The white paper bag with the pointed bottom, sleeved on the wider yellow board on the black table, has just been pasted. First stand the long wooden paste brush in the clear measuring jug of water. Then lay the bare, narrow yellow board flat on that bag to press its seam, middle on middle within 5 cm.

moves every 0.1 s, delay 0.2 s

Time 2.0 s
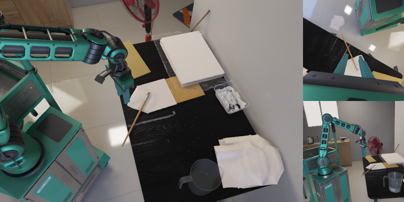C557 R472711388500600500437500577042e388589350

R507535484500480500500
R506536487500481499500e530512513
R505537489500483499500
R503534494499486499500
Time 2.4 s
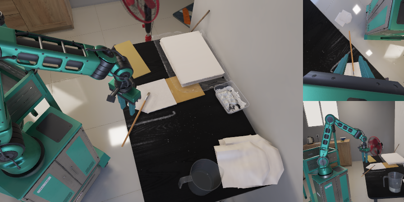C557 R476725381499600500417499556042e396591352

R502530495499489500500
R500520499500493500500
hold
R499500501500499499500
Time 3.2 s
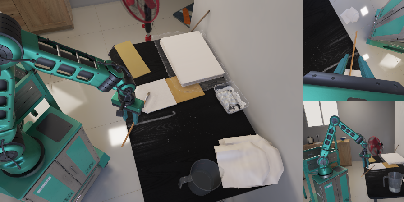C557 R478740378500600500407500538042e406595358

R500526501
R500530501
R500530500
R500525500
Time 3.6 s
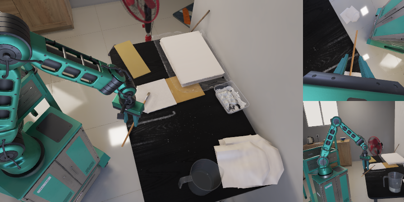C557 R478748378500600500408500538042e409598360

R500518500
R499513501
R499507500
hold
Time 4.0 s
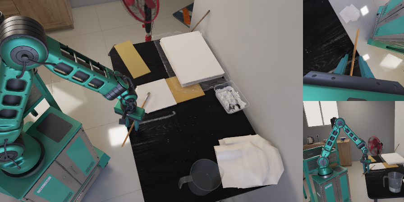C557 R478758378500600500408500538042e417602363

hold
R499502501500500500460
R499501501500500500460
R499500501500500500460
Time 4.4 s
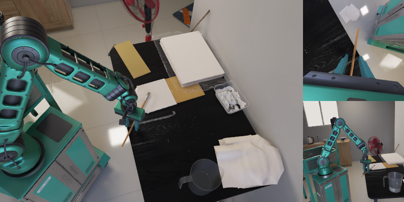C557 R478758378500600500408500538042e417603363

hold
R499500500500500499482
hold
hold
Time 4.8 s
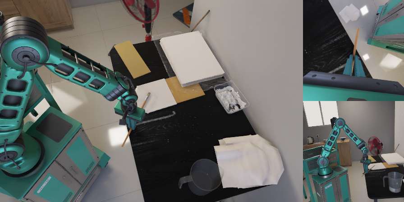C557 R478758378500600500408500538008e417603363

R499498501
R500485500498499501500
R501468498496499501500
R506454492494499501500
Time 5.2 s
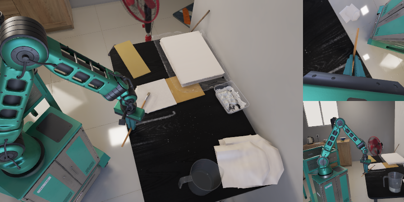C557 R478757378500600500407500538008e417602363

R510450485492498502500
R514450476491498503500
R517451470490498503500
R521453465489498503500
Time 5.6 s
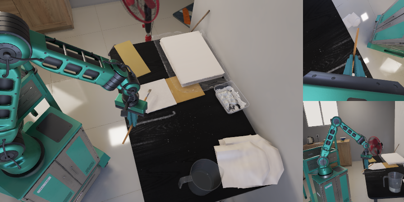C557 R481740374498600491407501535008e409598360

R523457465489498503500e510507511
R524458463489498503500
R524460462489497502500
R525461461488497502500
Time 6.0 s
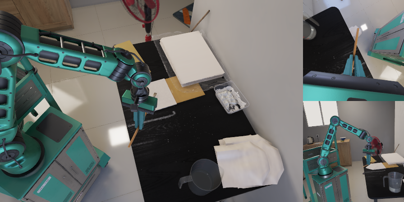C557 R490721359494597478406502533008e406596360

R527462460488497503500
R528463460488498503500
R529463458488498503500
R529464459488497502500
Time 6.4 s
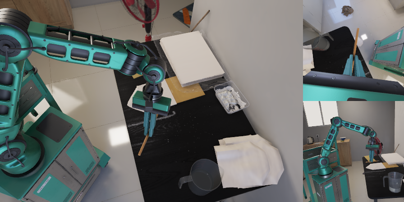C557 R501705343492593463404503529008e409599367

R530464459488497502500
R530464459487497502500
R531465459487497503500
R531466460487497503500
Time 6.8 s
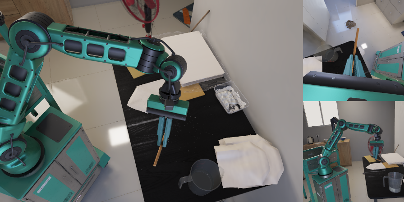C557 R513690326490586450403503525008e418608377

R532466459487497503500
R533466458487497503500
R534468458487497503500
R536470458486496503500
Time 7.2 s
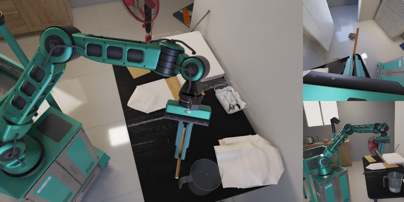C557 R527677310488576436402503521008e432622383

R536474459486496503500
R535481461486496503500
R533490464486497503500
R524504476489497503500
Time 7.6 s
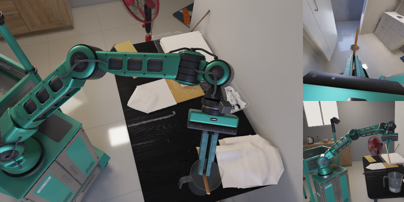C557 R542665294488562422401501516008e448636377

R514514487492498502500
R505511497
R500505500
hold
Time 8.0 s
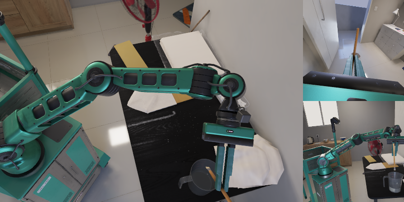C557 R551667285489550414401500513008e459648370

hold
R498499501
hold
R497498501
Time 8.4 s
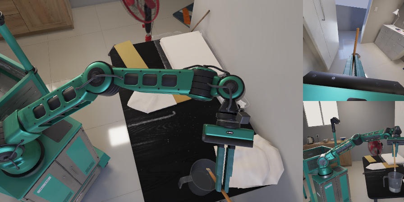C557 R551668285489550414401500513008e459649371

R496498501
hold
hold
hold
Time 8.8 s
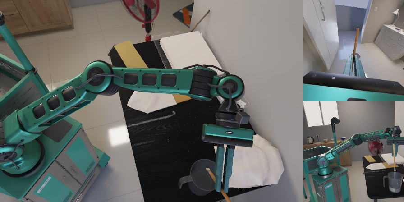C557 R551667285489550414401500513008e459649371

R498511503
R499524504
R500536506
R499541506
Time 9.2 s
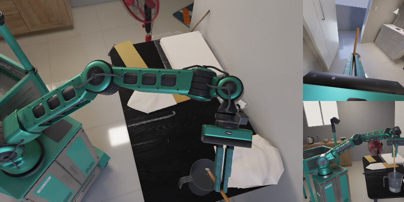C557 R551671285489550414401500513008e458649372

R500547508
R500549508
R500545507
R500542508
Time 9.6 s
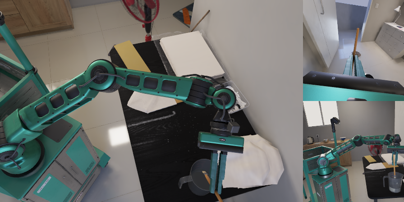C557 R551688287489550414401500513008e458654378

R499535506
R499528505
R499520503
R499514503
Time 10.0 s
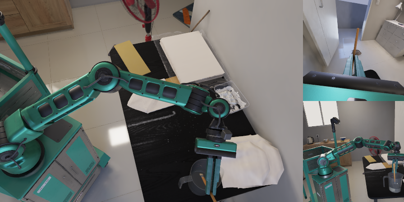C557 R552705290489550414401500513008e459660382

R498507502
hold
R499500501
hold
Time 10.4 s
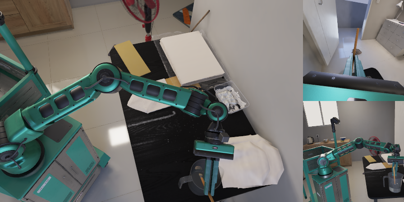C557 R552710291489550414401500513008e460663382

R499500501500500500540
R499499502500500500540
R499499502500500500540
R499499503500499500540
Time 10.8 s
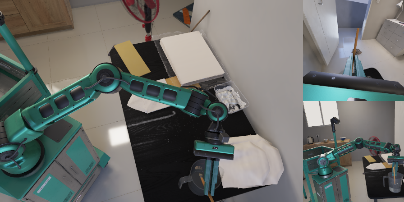C557 R552710290489550414401500513008e460663382

R499498502500500500540
R499497503500500500540
R499497504500500500540
R499492513501499500540
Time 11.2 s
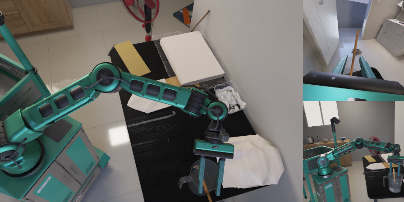C557 R552710291489550414401500513048e460663383

R500488524502499500540
R496485539504498500540
R491488550505497501500
R485492555506496501500
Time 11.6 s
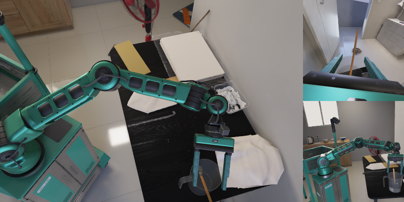C557 R552707298490552415401499512088e459661384

R482498557507496501500
R479499558508496501500
R478501558508496502500
R477503556508496502500
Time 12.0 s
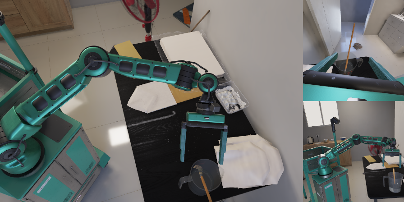C557 R546705320494559420400497506128e449653393

R476504557509496501500
R476505557509496501500
R476505556508496502500
R475506556508496502500
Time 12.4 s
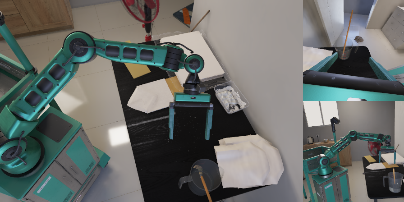C557 R537707343497568427400495499128e437643401

R475505555509496502500
R474506556509496502500
R474506557509496502500
R474506557508496502500
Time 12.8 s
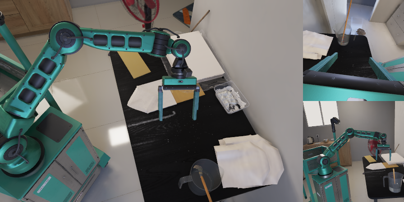C557 R528709366500576435401493492128e426635405

R475505555508496501500
R475506556509496501500e500493493
R475505556509496502500
R475506555508496502500
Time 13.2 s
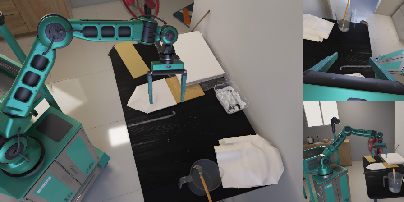C557 R517712389502583444401492485128e418629406

R474505557508496502500
R475506556508496502500
R475505557509496502500
R475505556509496501500
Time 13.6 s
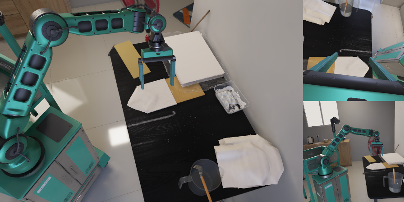C557 R507715411503589454403492479128e414625405

R475506556509496501500
R474507557509495502500
R475507555509495502500
R474508557509495502500
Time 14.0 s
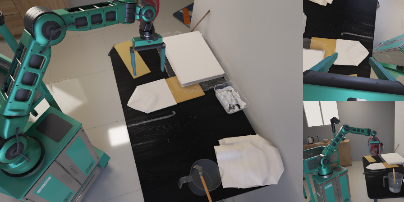C557 R498717432503593464404493473128e412623405

R475510556509496502500
R475512556509496502500
R475512555509495501500
R475515556510495501500
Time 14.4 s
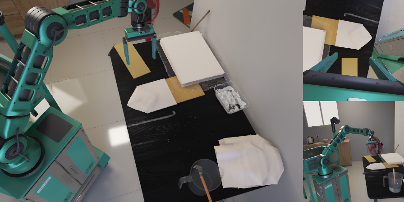C557 R487721457503597477407494465128e412625407

R476518554510495502500
R479523547510495502500
R482526540509495502500
R488527527508496501500
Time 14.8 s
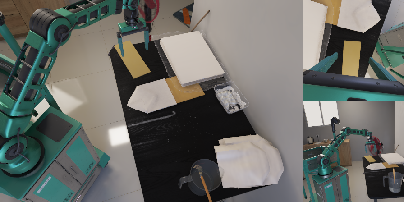C557 R479726476502599488409497459128e413629410

R494524515506498501500
R497515506504499501500
hold
hold
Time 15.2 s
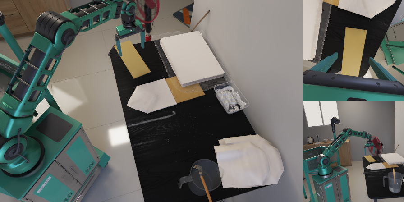C557 R473738489500600499411500454128e416633412

hold
R499500500
hold
R500500500
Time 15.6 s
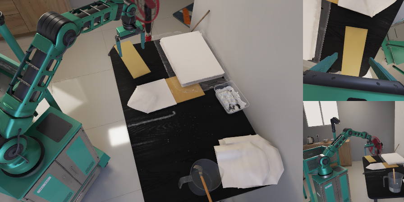C557 R473739489500600500411500453128e417633411

R500501500
hold
R499500500
hold
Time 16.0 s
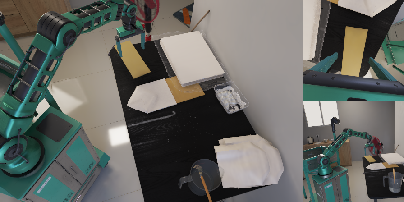C557 R473739489500600500411500453128e417633411

hold
R500511501
R500522501
R500531501e517517501
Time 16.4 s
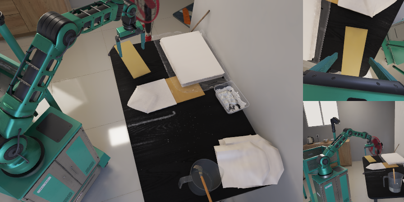C557 R473739489500600500411500453128e417633411

R499530501e517516500
R499529501e515515501
R499524501e513513500
R500517500
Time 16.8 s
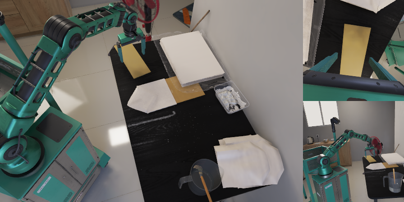C557 R473751489500600500411500454128e420638413

R500512500
hold
hold
R499501500500500500477
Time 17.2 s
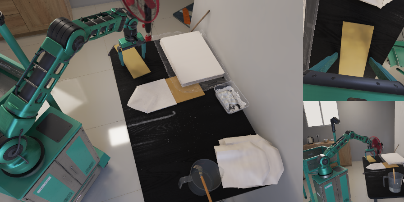C557 R474758489500600500411500454128e422641414

hold
hold
hold
hold
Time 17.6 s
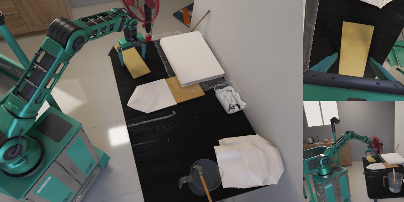C557 R473758489500600500411500453113e422642414

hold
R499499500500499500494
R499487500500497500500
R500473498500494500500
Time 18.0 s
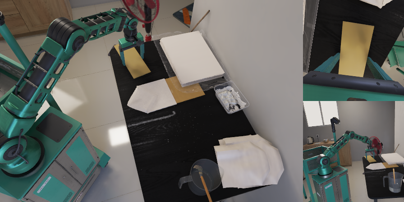C557 R474758489500600500411500453109e422642414

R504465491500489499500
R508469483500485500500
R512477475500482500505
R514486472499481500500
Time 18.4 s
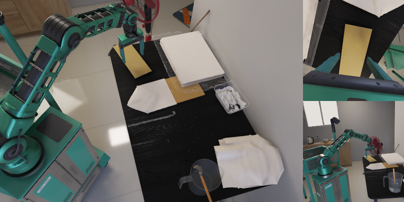C557 R475748486500600500418500443110e420637412

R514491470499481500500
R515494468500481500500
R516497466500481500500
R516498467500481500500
